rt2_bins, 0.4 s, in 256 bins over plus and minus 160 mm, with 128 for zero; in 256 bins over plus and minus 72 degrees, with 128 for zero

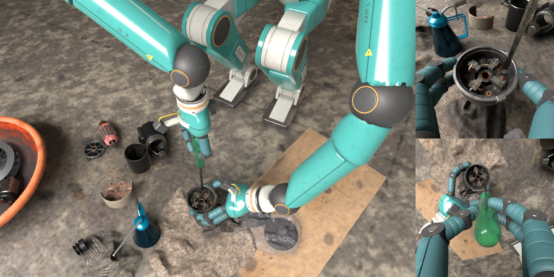R 488 58 274, -1 0 -100, -51 -86 0, 13, tips 0 -15 145, 12 12 145, -12 18 146. L 511 72 82, 23 -84 -49, -97 -25 -2, 72, tips 0 46 145, 12 -43 146, -12 -43 146. Camera 828 325 846, -51 -36 -78, -54 84 -4

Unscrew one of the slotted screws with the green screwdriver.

0 128 126 129 128 128 59 255 128 128 128 128 128 128 128 128 128 127 129 128 128 128 137 139 128 128 128 128 128 128 128 128 128
